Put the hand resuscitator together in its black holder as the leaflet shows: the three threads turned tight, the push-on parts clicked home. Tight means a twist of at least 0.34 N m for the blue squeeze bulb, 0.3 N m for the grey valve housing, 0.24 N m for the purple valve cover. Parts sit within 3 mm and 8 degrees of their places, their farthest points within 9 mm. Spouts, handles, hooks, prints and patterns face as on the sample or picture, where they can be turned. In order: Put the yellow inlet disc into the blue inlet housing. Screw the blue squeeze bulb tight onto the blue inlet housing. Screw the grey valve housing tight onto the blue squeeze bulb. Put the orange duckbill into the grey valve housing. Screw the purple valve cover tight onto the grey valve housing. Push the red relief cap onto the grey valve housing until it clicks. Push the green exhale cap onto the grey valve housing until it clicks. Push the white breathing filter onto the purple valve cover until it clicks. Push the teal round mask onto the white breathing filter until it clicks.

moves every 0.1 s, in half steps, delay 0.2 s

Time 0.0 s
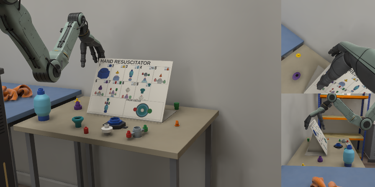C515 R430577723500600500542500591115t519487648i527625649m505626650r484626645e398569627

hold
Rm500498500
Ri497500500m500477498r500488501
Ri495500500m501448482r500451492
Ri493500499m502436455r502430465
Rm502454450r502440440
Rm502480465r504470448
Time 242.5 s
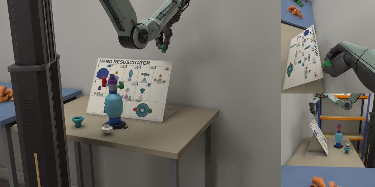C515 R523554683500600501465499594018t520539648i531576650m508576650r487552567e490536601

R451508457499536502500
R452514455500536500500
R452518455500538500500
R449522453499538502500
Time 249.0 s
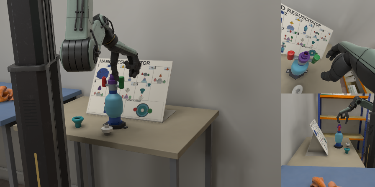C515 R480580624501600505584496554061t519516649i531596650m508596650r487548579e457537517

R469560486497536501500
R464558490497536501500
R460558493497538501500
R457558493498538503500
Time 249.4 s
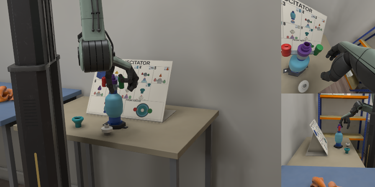C515 R474595620502600503597497524061t519516649i531596650m508596650r487548579e468540524

R454558496497538505500
R453564498497536505500
R452570499498534503500
R463568499498526503500
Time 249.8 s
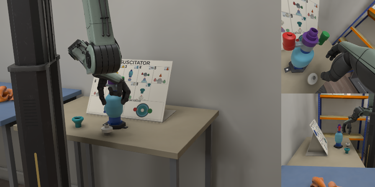C515 R464608619501600502600499495061t519516649i531596650m508596650r487548579e469544537

R479556499498514503500
R491534499
hold
R500502500499500502500
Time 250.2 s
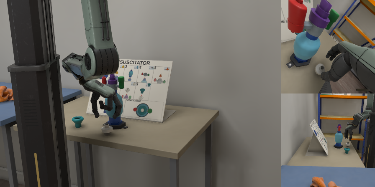C515 R459619618501600501598499483061t519516649i531596650m508596650r487548579e466546544

hold
hold
R502512501
R501528503
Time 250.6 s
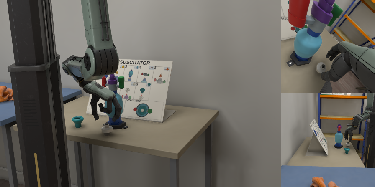C515 R458620618500600500598500483061t519516649i531596650m508596650r487548579e466546545

R501540503
R499546502
R500542500
R500532500
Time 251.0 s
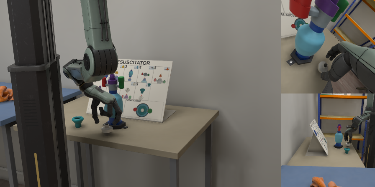C515 R458628619500600500598500482061t519516649i531596650m508596650r487548579e465547547

R500518500499500502500
hold
hold
Rt500501500i500499500m500499500
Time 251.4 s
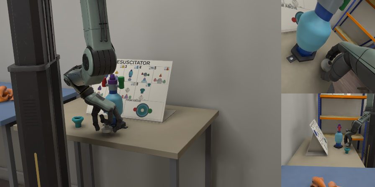C515 R458633619499600500598501483061t519516649i531596650m508596650r487548579e464547548

Rt500505500i500495500m500496500
Rt500508500i500492500m500492500
Rt500511500i500490500m500490500
Rt500511500i500489500m500489500
Rt500504500i500495500m500495500
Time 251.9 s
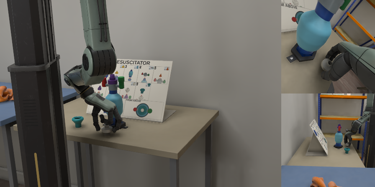C515 R458633619499600500598501483049t519522649i531590650m508591650r487548579e464547548

Rt501507499i499497499m500497499r500500499
Rt502521495i498492498m500493497r500500497
Rt503532491i498487496m500487495r500500496
Ri498486496
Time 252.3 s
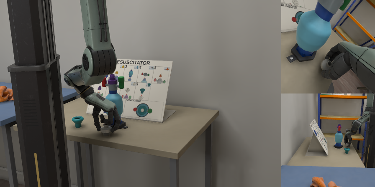C515 R458633619499600500598501483043t519524649i531586650m508587650r487548579e464547548

Rt503531491i498482496m499483495r500500497
Rr500500497
Rr500500497
R500498500r500501497
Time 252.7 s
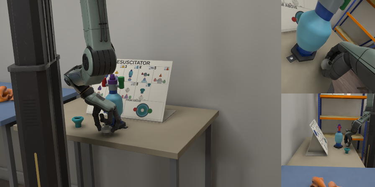C515 R458633619499600500598501483041t520526649i531586650m507586650r487549574e464547548

R500482500500498500500t502532491r500501497
R501462498500496500500
R503438499500490500500r500501497
R504418500499484497500
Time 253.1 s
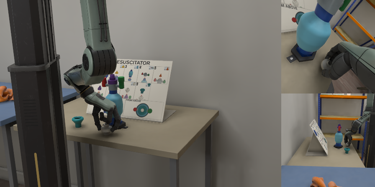C515 R458629619499600500599501484041t520526649i531585650m507586650r487549570e465547546

R506404501501478498500
R510400499500476500500r500502499
R512400500500476500500
R512400503500476500500
